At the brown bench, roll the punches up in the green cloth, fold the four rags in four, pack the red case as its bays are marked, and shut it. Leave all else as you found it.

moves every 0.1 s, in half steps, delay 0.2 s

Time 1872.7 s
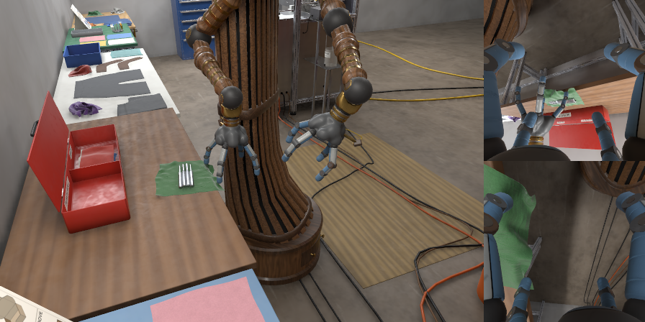C531 R483683553495600498593504464195t500393679i608500679m500608679r392500679e451578646 L547653514449586510545537419159t500589679i590500679m500410679r410500679e587561607

R510502508
hold
hold
hold
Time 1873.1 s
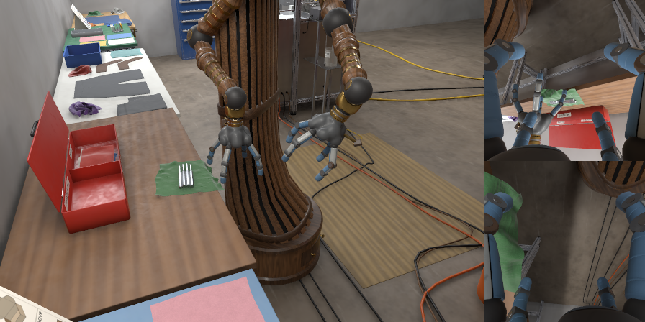C531 R486684554495600498593504464195t500393679i608500679m500608679r392500679e452578647 L548653514449586510545537419159t500589679i590500679m500410679r410500679e587561607

hold
hold
hold
hold
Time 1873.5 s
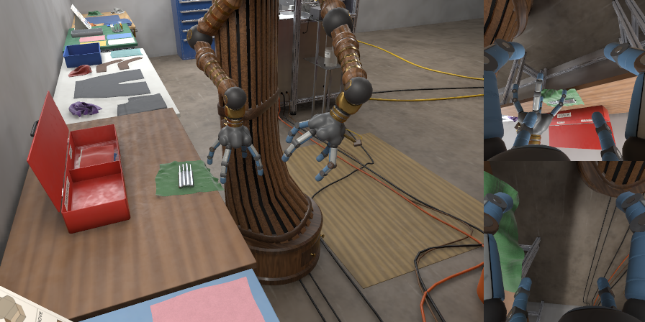C531 R486684554495600498593504464195t500393679i608500679m500608679r392500679e452579647 L547653514449586510545537419159t500589679i590500679m500410679r410500679e587561607

hold
hold
hold
hold
